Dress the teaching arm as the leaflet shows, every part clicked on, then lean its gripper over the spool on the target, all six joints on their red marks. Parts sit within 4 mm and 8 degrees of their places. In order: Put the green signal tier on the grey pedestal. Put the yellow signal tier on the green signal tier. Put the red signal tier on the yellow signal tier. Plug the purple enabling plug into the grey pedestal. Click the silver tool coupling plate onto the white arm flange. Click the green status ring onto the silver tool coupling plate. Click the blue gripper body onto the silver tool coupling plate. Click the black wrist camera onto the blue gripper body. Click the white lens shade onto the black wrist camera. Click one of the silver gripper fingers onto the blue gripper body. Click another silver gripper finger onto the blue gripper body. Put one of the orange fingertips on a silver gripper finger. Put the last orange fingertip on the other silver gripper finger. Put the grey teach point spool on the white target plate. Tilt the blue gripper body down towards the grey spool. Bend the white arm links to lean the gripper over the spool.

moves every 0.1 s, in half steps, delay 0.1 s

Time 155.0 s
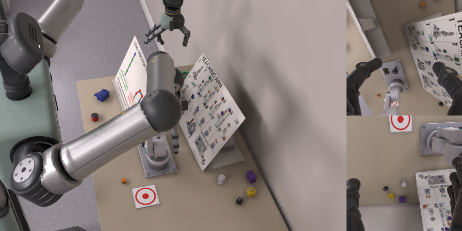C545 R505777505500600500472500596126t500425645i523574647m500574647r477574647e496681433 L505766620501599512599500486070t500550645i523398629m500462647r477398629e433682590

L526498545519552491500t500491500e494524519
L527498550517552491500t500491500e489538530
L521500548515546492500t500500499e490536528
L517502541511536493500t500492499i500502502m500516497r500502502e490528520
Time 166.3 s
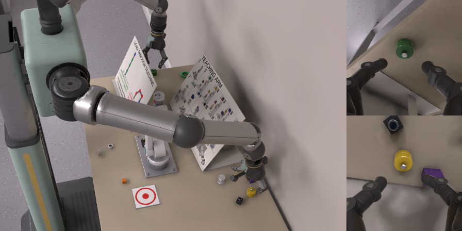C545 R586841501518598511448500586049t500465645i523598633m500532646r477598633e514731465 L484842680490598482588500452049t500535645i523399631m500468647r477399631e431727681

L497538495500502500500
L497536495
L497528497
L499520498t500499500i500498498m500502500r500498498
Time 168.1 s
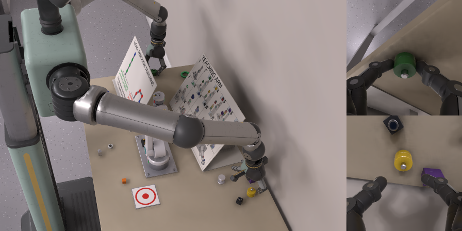C545 R586841501518598511448500586049t500465645i523598633m500532646r477598633e514731465 L484853679490598482587500452028t500525645i523400632m500479647r477400632e435733679

Lt500465481i500505504m500548466r500505504
Lt500464480i500505504m500549466r500505504
Lt500465481i500505504r500505504
Lt500466482i500505503r500505503
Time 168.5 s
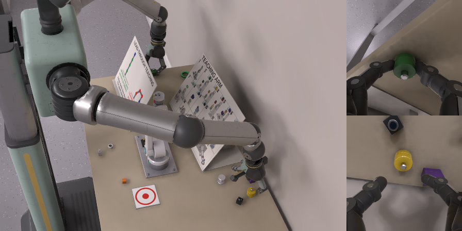C545 R586841501518598511448500586049t500465645i523598633m500532646r477598633e514731465 L484854679490598482587500452024t500522644i523406636m500481645r477406636e435733679

hold
R495496496 Li500503502r500503502
R473484486499500502500 Li500505503r500505503
R447470474499500504500
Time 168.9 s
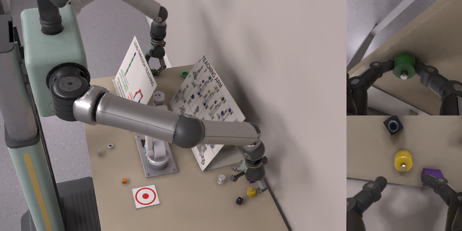C545 R585841501518598511448500586049t500465645i523598633m500532646r477598633e514731464 L484854679490598482587500452024t500522644i523411640m500481645r477411640e435733679

R422456460496500505500
R406446451496500507500 Li500503501r500503501
R400442449495500509500
R402444452495500511500e458462431 Li500503501r500503501
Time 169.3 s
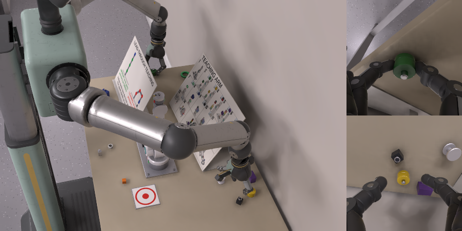C545 R567831492514599508448500586049t500465645i523598633m500532646r477598633e508723448 L484853679490598482587500452024t500522644i523417643m500481645r477417643e435733679

R402444452494500513500e457462441 Li500504502r500504502
R400444449492500512500
R400444449492500512500
R402444450495500511500
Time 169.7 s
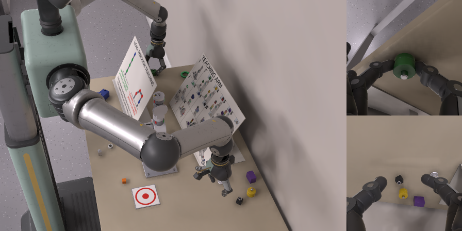C545 R546819481506600504448500586049t500465645i523598633m500532646r477598633e496716432 L484854679490598482587500452024t500522644i523421645m500481645r477420644e435734679

R417452456495500509500
R433462465496500507500
R452474477
R469482485499500504500
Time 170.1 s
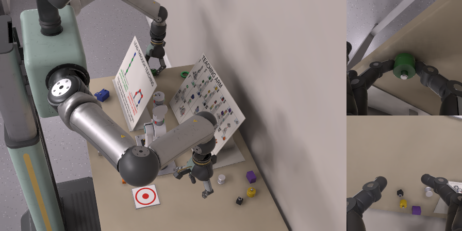C545 R529810473502600501448500585049t500465645i523598633m500532646r477598633e484716420 L484853679490598482587500452024t500522644i523421645m500481645r477421645e435734679

R484490491
hold
hold
hold
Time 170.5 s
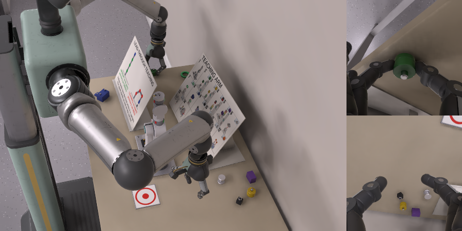C545 R527808471501600501448500585049t500465645i523598633m500532646r477598633e481716417 L484853679490598482587500452024t500522644i523421645m500481645r477421645e435734679

L502474499500498500500
L509448497500496500500
L535426487500490500500
L564412475500484500500
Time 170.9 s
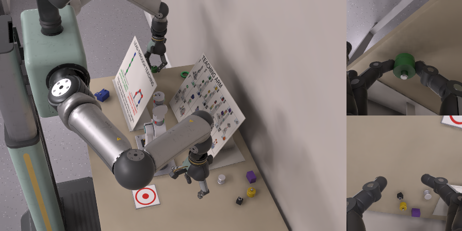C545 R527808472500600501448500585049t500465645i523598633m500532646r477598633e481716418 L486846679490598482589500454024t500522644i523421645m500481645r477421645e434731680

L578408461500482500500
L577414450500480500500
L570414441499478502500
L561414435499476502500
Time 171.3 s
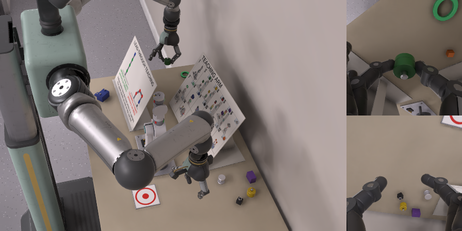C545 R527808471500600501448500585049t500465645i523598633m500532646r477598633e481716418 L503827670493598481595500467024t500522644i523421645m500481645r477421645e440724677

L553412426500474500500
L542414421500474500500
L533416412500472500500e520452481
L524420407500472500500e518450480
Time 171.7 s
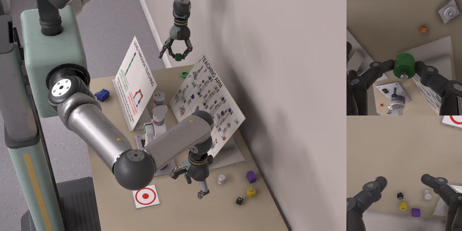C545 R527808471500600501448500585049t500465645i523598633m500532646r477598633e481716418 L514809654497598480599500487024t500522644i523421645m500481645r477421645e445717674

L513422400498470499500e511450483
L502430394498470499500e511458483
L493440391500470500500e510474486
L486452387500468500500e515484484
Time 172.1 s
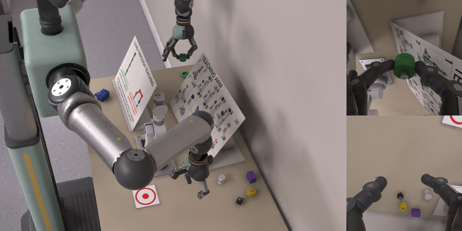C545 R527808471500600501448500585049t500465645i523598633m500532646r477598633e481716418 L517793631502598480600500509024t500522644i523421645m500481645r477421645e447706670

L478468385498468499500e520492481
L470482383498470501500e527500479
L462502382498470501500e535506473
L457520385498470499500
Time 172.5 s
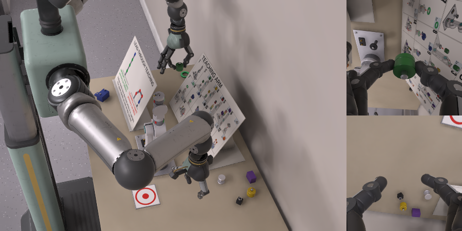C545 R527808471500600501448500585049t500465645i523598633m500532646r477598633e481716418 L512787605506598481595500532024t500522644i523421645m500481645r477421645e451703667

L456540395498470499500
L456558403498472499500
L457576412498472499500
L458590423498474499500
